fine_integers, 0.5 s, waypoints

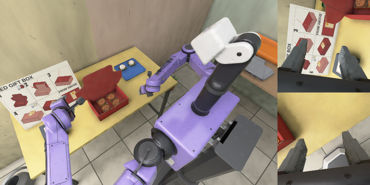R 391 -93 146, 40 -22 -89, -49 -87 0, 68. L 488 346 342, 72 -33 -62, -64 5 -77, 61. Base. Camera 9 381 940, 41 -44 -80, -69 -72 4
39052,-9292,14556,28482,-7455,6897,6845,48833,34609,34240,-15863,19599,-10942,6109,0,0,0

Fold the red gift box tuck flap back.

46051,-11347,16280,30813,704,7999,6845,53977,25819,32121,-15904,19643,-10902,6109,106,0,-10
